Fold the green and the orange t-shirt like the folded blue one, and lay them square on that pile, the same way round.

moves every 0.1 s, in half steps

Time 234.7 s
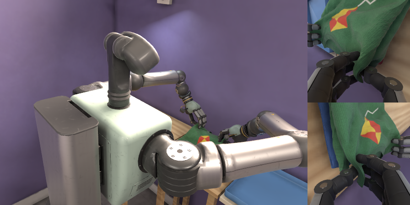C526 R605668495465573559463432563001t500492643i523504644m500511647r477506644e613596380 L583670533548571448452571552002t500507643i523495645m500487647r477497645e485609529

hold
hold
hold
hold
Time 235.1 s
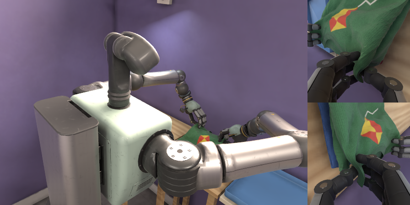C526 R605668495465573559463432563001t500492643i523504644m500511647r477506644e613596380 L583670533548571448452571552002t500507643i523495645m500487647r477497645e485609529

L498498496
L499500498
hold
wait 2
R497496499
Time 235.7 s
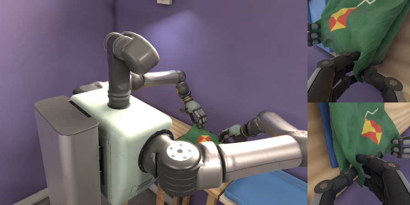C526 R605668495465573559463432563001t500492643i523504644m500511647r477506644e613596380 L583670534548571448452571552002t500507643i523495645m500487647r477497645e486609529

R496494497501498497500 L495494494502502499500
R493492495503494496500 L492490493503506496500
R488488490505490493500 L487486491505512493500
R486482489508486489500 L480482487508516489500
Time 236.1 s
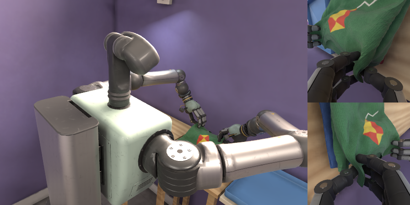C526 R604667495465573559458432560001t500492643i523504644m500511647r477506644e613595379 L582669533547571448457571556002t500507643i523495645m500487647r477497645e484608530

R482476487509482487500e498478492 L477474485512520487500
R479472484510478484500 L475472481513522485500
R476468483511474481500 L474468479513526482500
R475468481513472480500 L470466479515530481500
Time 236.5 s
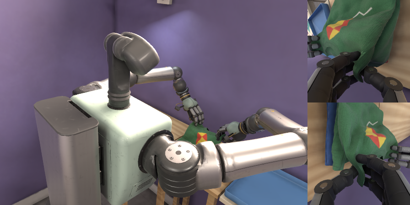C526 R600661492464573559442434547001t500493643i523504644m500511647r477505644e613589375 L577663529547571447475568569002t500507643i523495645m500487647r477497645e476607533

R475466481514472479500 L470462481515530481500
R473466482513470478500 L472462480517530480500
R474462484513470478500 L471462479517530480500
R476464483514472479500 L472462480515530481500
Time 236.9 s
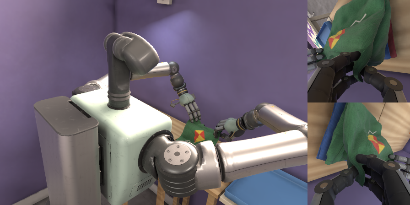C526 R595654488463572559423441525001t500493643i523504644m500512647r477505644e612585371 L571655525545571446502560580002t500507643i523495645m500487647r477497645e468603535

R479466484513472480500 L474462484514528479500t500491496
R479466486513474480500 L478464482513526480500
R480464487514474479500 L479462484514528479500
R482462487514474479500 L479460486514528479500r500501499
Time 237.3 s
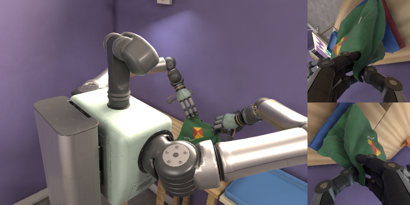C526 R590647485463572559412452502001t500493643i523504644m500512647r477505644e611580367 L566647522544570444527549583002t500506643i523495645m500487647r477497645e462600536

R482460487516472479500i500498500e493474486 L479458486515528477500
R482458487518470478500 L480456487516530474500
R482454487520470477500 L479454488516532474500e486470498
R483456488521470479500 L480454487514532475500
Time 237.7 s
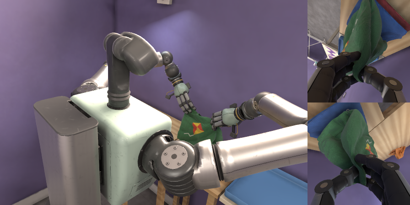C526 R587638483462570560408469477001t500493643i523503645m500512647r477505644e610575362 L562638519544569443553531579002t500506643i523495645m500487648r477498644e457595536

R486462489519472479500t500508496m500490496 L485460487513528476500
R488466490516476483500 L487466491512524479500
R492474493512482487500 L490474494508518485500
R493484495507488492500i500499499 L492482493504512491500
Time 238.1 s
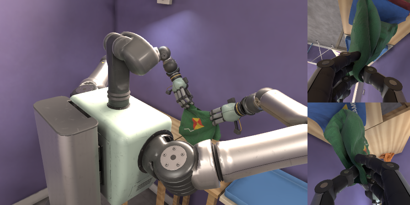C526 R584631481459567562411485458001t500493643i523503645m500512647r477505644e609573359 L559631518545567441570515570002t500506643i523495645m500487648r477498644e454592536

R496492496 L496492496503506496500
R498496496502498499500
Rr500499500
hold
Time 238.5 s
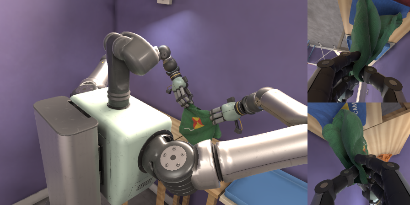C526 R584630481459567562412487455001t500494643i523502644m500512647r477505644e609572359 L559630517544567440572513568002t500506643i523495645m500487648r477498644e454591536

R499498498
hold
L497498499
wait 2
L499498498
hold
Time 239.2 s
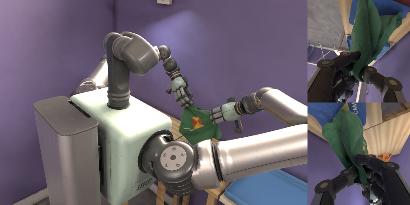C526 R584630481459567562412487455001t500494643i523502644m500512647r477505644e609572359 L559630517544567440572513568002t500506643i523495645m500487648r477498644e454591536

hold
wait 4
R499492498 L499492498
R499484498501496497500 L499484498501502497500
R499476498503494496500 L497474499
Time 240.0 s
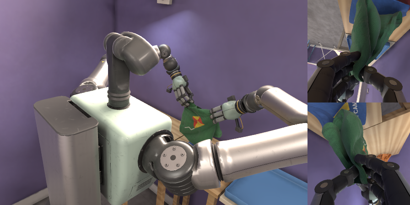C526 R584628481458567561412488454001t500494643i523502644m500512647r477505644e609572359 L559628517544567440573512567002t500506643i523495645m500487648r477498644e454590536

R499470498501492497500 L497470499503502496500
R499468498501490497500 L498466496
R499468498503490496500 L498468496504500498500e504478496
R499474498503492496500 L499474498e500476496
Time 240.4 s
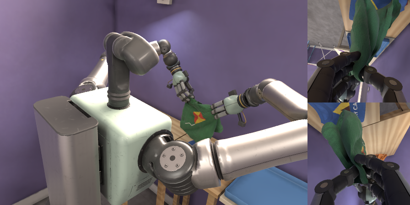C526 R584622481456567560415490448001t500494643i523502644m500512647r477505644e608569359 L559622517545567441573510567002t500506643i523495645m500487648r477498644e454587535

R499480498 L497480499501502497500e500480496
R499490498500498500500
hold
L499498498
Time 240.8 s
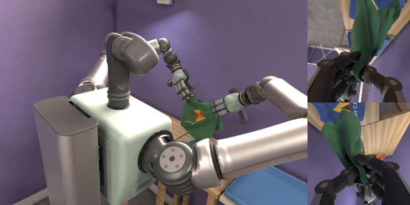C526 R584620481455567559416491446001t500494643i523502644m500512647r477505644e607568360 L559620517545567441574509567002t500506643i523495645m500487648r477498644e454584535

hold
R498498496
hold
hold
B497504500
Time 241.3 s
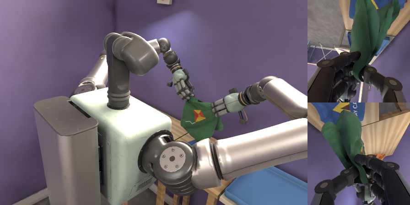C526 R584620481455567559416491446001t500494643i523502644m500512647r477505644e607568360 L559620517545567441574509567002t500506643i523495645m500487648r477498644e454584535

B489513501
B479525503
B470535504
B465541505
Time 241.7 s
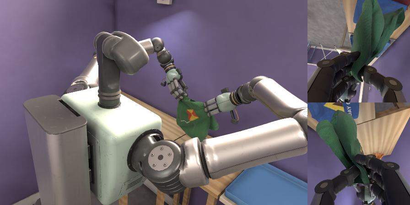C526 R572620483454567559417490446001t500494643i523502644m500512647r477504644e595568362 L547620519545567441574509567002t500506643i523495645m500487648r477498644e440584536

B464541505
B468538504
B475530503
B485518502
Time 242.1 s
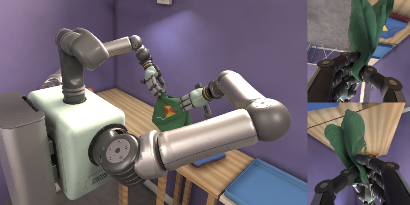C526 R547619487454567558417491445001t500494643i523502644m500512647r477504644e574568366 L521620523547566442573509568002t500506643i523495645m500487648r477498644e418584539

B495508501
B500510501
B499524502
B498539502
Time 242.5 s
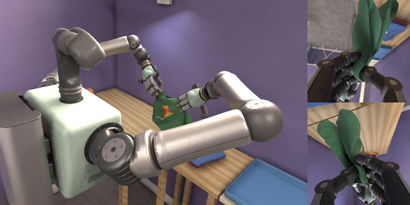C526 R546621490453566558417490445001t500494643i523502644m500512647r477504644e569568371 L519620526546568442572509568002t500506643i523495645m500487648r477498644e412584542

B497551503
B496557504
B496557504
B497549502
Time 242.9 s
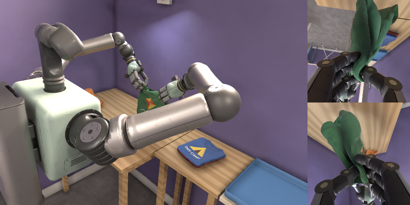C526 R523620509453567557418491443001t500494643i523502644m500512647r477504644e552568388 L497620545548566442572509569002t500506643i523495645m500487648r477498644e392584557

B498539502
B499525501
B500511501
B501510500
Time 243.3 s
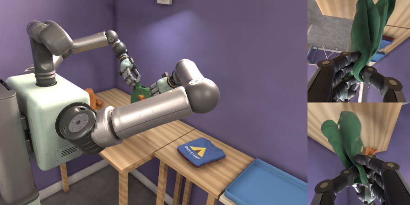C526 R515620517453567557418491443001t500494643i523502644m500512647r477504644e543568396 L488620553548567442571509569002t500506643i523495645m500487648r477498644e383584566

B504521500
B506538499
B507550500
B508554500
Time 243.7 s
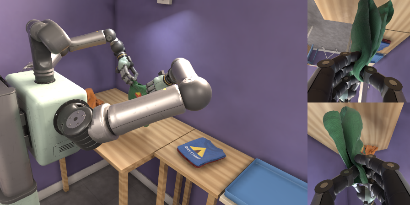C526 R508620528452567558418491443001t500494643i523502644m500512647r477504644e535568408 L481620563547567443571509569002t500506643i523495645m500487648r477498644e375584577

B508551500
B506542500
B504528499
B502512499
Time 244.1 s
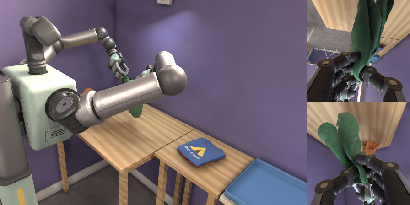C526 R495620545453567557418491443001t500494643i523502644m500512647r477504644e524568423 L469620580548566442572509569002t500506643i523495645m500487648r477498644e364584593

hold
hold
hold
hold
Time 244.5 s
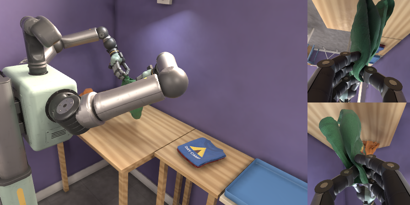C526 R497620543453567558418491443001t500494643i523502644m500512647r477504644e523568423 L470620578547567443572509569002t500506643i523495645m500487648r477498644e364584593

hold
hold
hold
hold
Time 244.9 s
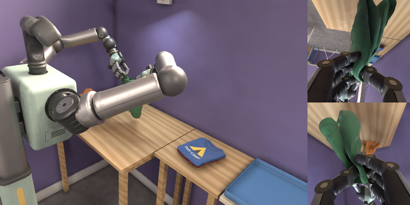C526 R496620544453567557418491443001t500494643i523502644m500512647r477504644e523568423 L469620580547567442572509569002t500506643i523495645m500487648r477498644e364584593

hold
hold
hold
hold
hold
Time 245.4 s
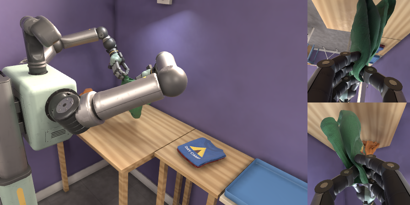C526 R496620544453567557418491443001t500494643i523502644m500512647r477504644e523568423 L469620579547567442572509569002t500506643i523495645m500487648r477498644e364584593

hold
hold
hold
hold
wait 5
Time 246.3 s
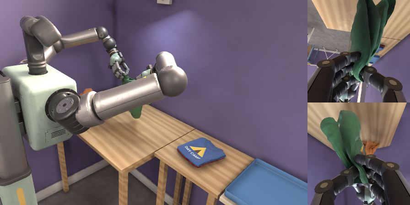C526 R496620544453567557418491443001t500494643i523502644m500512647r477504644e523568423 L469620579547567442572509569002t500506643i523495645m500487648r477498644e364584593

R503500505 L500500504
R506504517501498497500 L503504514502500499500
R513510530501496497500 L508510525
R521514541501494497500 L512514537504500498500
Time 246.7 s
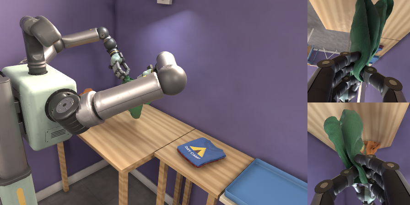C526 R497621548453567557419492442001t500494643i523502644m500512647r477504644e523568428 L470621583548567443572508569002t500506643i523495645m500487648r477498644e366584593

R525518550501494497500 L513516545
R526520556502492495500 L515520548504500498500
R527524558502492495500 L516524550505500497500
R527526558502492495500 L514526551508498498500
